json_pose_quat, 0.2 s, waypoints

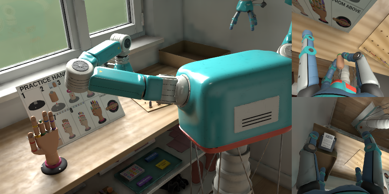R 438 -324 328, 0 0 -100, 0 100 0, 126, tips 0 -73 123, 72 0 123, 0 72 123, -72 0 123. L 332 358 174, 1 1 -100, 100 -5 1, 12, tips 0 13 122, 85 0 118, 0 -12 122, -75 0 122. Base. Camera -935 692 797, 84 -28 -46, -35 -93 -7
{"right": {"position": [0.438, -0.324, 0.328], "rotation": [0.001, 0.000, -1.000, 0.000], "gripper": 0.126, "thumb": [0.000, -0.073, 0.123], "index": [0.072, 0.000, 0.123], "middle": [0.000, 0.072, 0.123], "ring": [-0.072, 0.000, 0.123]}, "left": {"position": [0.332, 0.358, 0.174], "rotation": [0.002, 0.726, 0.688, 0.006], "gripper": 0.012, "thumb": [0.000, 0.013, 0.122], "index": [0.085, 0.000, 0.118], "middle": [0.000, -0.012, 0.122], "ring": [-0.075, 0.000, 0.122]}, "base": [0.000, 0.000, 0.000]}

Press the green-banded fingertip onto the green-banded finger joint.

{"right": {"rotation": [0.000, 0.000, -1.000, 0.000]}, "left": {"position": [0.309, 0.403, 0.190], "rotation": [0.001, 0.720, 0.694, 0.010], "gripper": 0.000, "thumb": [0.000, 0.001, 0.115], "middle": [0.000, 0.007, 0.111]}}
